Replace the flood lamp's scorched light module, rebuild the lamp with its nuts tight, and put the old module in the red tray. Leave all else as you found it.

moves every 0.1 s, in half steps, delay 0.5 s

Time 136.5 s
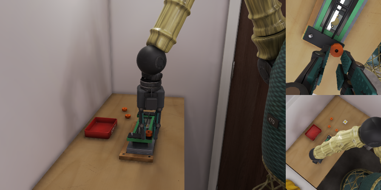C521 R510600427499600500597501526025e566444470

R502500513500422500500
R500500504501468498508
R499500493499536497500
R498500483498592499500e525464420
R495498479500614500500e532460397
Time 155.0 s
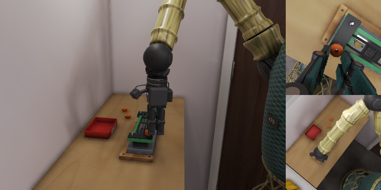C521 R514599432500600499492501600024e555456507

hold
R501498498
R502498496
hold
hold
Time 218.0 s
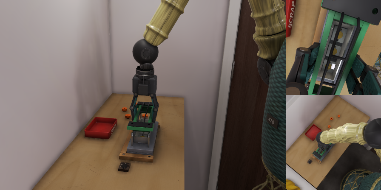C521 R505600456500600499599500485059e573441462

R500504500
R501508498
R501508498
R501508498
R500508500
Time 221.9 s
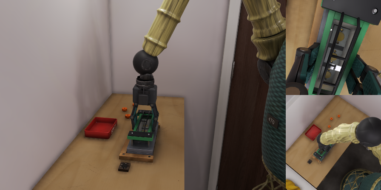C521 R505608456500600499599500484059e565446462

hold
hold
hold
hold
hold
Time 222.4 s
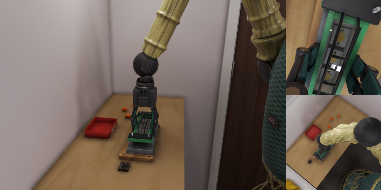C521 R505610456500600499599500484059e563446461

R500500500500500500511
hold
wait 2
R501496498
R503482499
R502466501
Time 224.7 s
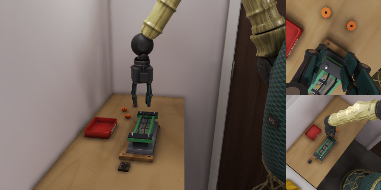C521 R503598490500600499598500518041e572442494

R490532595502472501500e498538580
R492528587503476499500e501536571
R494520567503480499500e501528553
R494512545502486501500
R499506520
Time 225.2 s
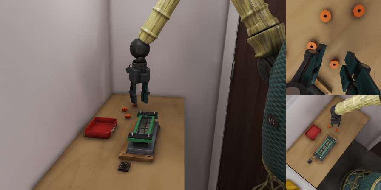C521 R500607517500600499590501543041e570451518

hold
hold
hold
hold
hold
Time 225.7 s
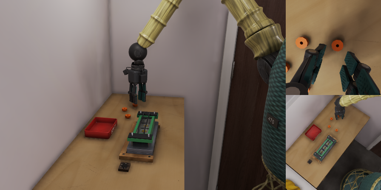C521 R499613538500600499579500561041e571459536

R496512498500512500500
R495524497500522500500
R497528496500518500500
R499524497500510500500
hold
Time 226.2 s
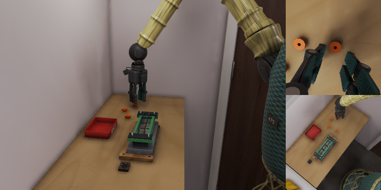C521 R499614538500600500579500561041e570459536

R500502500500502500478
hold
R501500498
hold
hold
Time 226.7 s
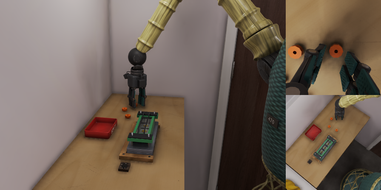C521 R498620538500600500586500551041e565461533

hold
R501500498500500500494
hold
hold
R501486498500498500500
R501470494
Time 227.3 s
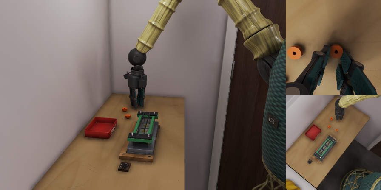C521 R498620538500600500586500551024e564462533

R502460479500494500500
R506458460500488500500
R510460435500480500500e526472477
R514464415500474500500e522472471
R513462405500472500500e521472466
R514462398500470500500e519472465
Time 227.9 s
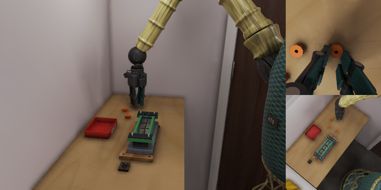C521 R498616537500600499586500552024e568459532

R516462395498468499500e520474467
R516462395498468499500e520476467
R516462395498470499500e518480471
R514464394498468499500e514482474
R515472392500468500500e506486472
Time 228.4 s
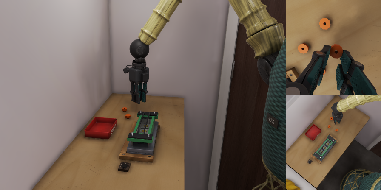C521 R500605517500600500573500569024e573451522

R516482390500468500500e498492470
R516490390498466499500e489494465
R515496388497466501500e481498463
R515500388497466501500
R516500386498466499500
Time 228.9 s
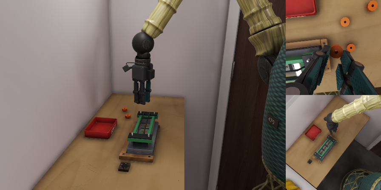C521 R504595488500600500549500587024e577445512

R515500388498466499500
R516500390498468499500e473508461
R514500406498472499500
R511500424497478501500
R506504446497484501500
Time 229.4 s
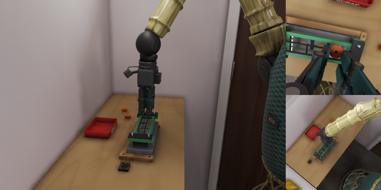C521 R508594459500600501520499598024e572443499

R504506468498490499500
R500504487
hold
hold
R501500498
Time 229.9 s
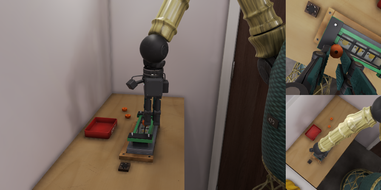C521 R511593436500600501496499600024e568444490

hold
hold
R502502501
R504504500
R504508500
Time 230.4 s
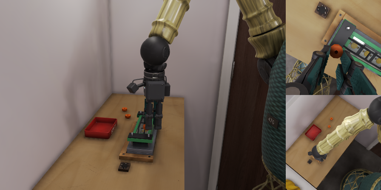C521 R512594432500600500492500600024e566445488

R505508498
R505508498
R504508500
R504508500
R503510499
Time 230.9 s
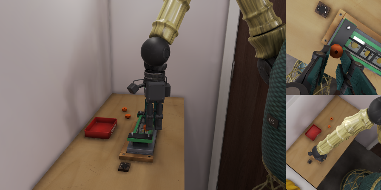C521 R512595432500600500492500600024e566445488

R501510498
R500510500
R500500500
hold
hold
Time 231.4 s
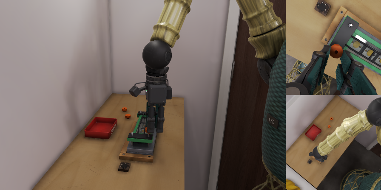C521 R513597432500600500492500600024e565445486

hold
hold
hold
hold
R500498500
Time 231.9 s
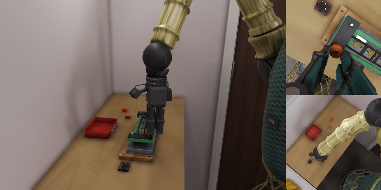C521 R513598432500600500492500600024e564446485

R500496500
R501496498
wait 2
R500504500
R500508500
R500508500
R501498498
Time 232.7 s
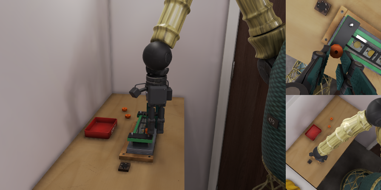C521 R513598432500600500492500600024e565446485

R501496498
hold
hold
hold
R500500500
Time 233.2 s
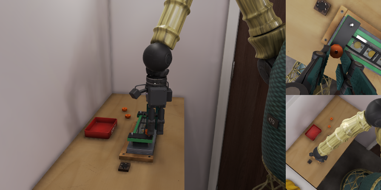C521 R513599432500600500492500600024e564446485

hold
R500498500
R498496499
R498496499
hold
R500504500
R500506500
R500508500
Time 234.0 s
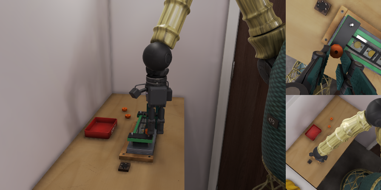C521 R513598432500600500492500600024e565446485

R500500500
hold
hold
hold
hold
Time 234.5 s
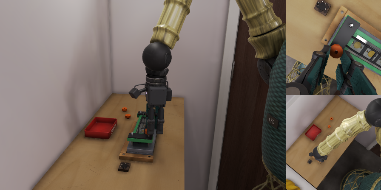C521 R513598432500600500492500600024e564446485

hold
hold
R501496498
R503494499
R503496499
hold
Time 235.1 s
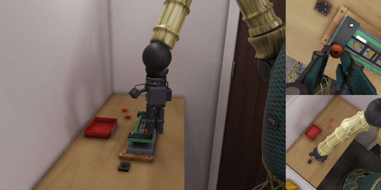C521 R513598432500600500492500600024e564446485

R501504498
R501506498
R500508500
R500500500
hold
hold
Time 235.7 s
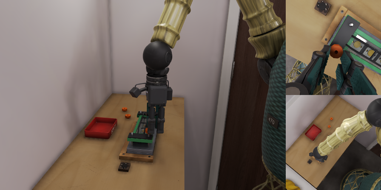C521 R513598432500600500492500600024e565445485

hold
hold
hold
R498492499
R497484501
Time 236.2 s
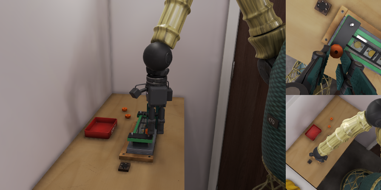C521 R513598432500600500492500600024e565445485

R493480501
R491484500
R493492501
hold
hold
R501498498
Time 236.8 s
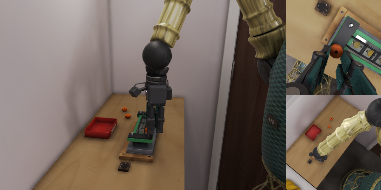C521 R513596432500600500492500600024e566445486

hold
hold
R500502500
R503506499
R505508498
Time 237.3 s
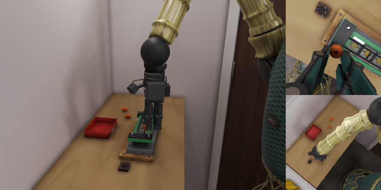C521 R512595432500600500492500600024e566445487

R505508498
R504508500
R504508500
R503508499
R500510500
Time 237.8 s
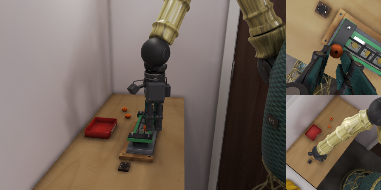C521 R512595432500600500492500600024e566445487

R500510500
R500510500
R500500500
hold
hold
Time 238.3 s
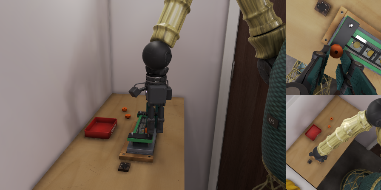C521 R513598432500600500492500600024e565445485

hold
hold
hold
hold
R503498499
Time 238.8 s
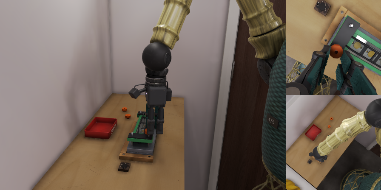C521 R513598432500600500492500600024e565446484

R503496499
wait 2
R500502500
R500506500
R501508498
R501508498
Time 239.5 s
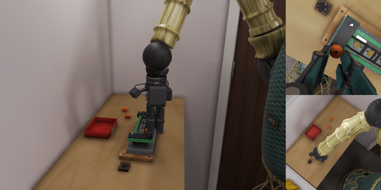C521 R513598432500600500492500600024e565445484

R501508498
R501506498
R501500498
hold
hold
